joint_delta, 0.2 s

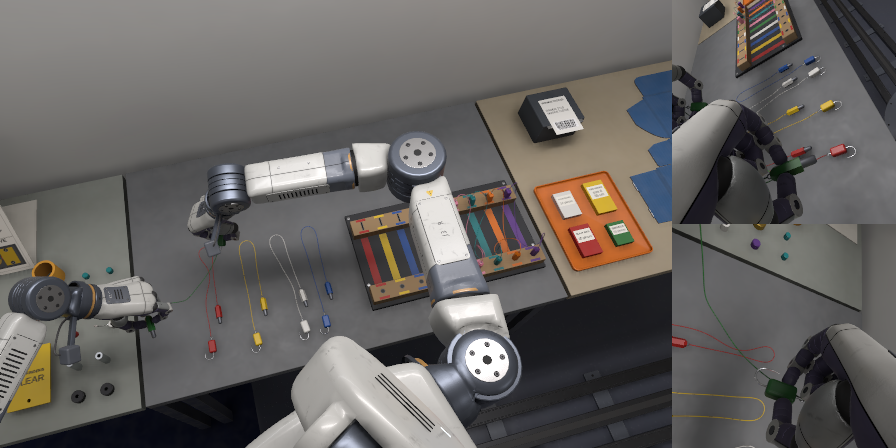R joints 90 22 -94 92 78 -67 19, 555 -4 968, -10 -25 -96, 61 75 -26, 4, tips 17 33 105, 18 60 108, 7 44 66, -10 42 60, -22 41 54. L joints 77 59 -81 104 117 -70 -56, 457 190 972, -9 -2 -100, 9 100 -3, 2, tips 18 -34 106, 18 -58 108, 7 -44 67, -10 -42 59, -22 -40 54. Torso joints 708. Base. Camera 43 20 1936, 39 -23 -89, -49 -87 0

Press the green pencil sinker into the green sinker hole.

R499508501505501502498498t500501499i500497499m500500500r500500499l501500500 L503495499503496501509498t500498499i500502499m500500499r500500500l501500499 B499494491
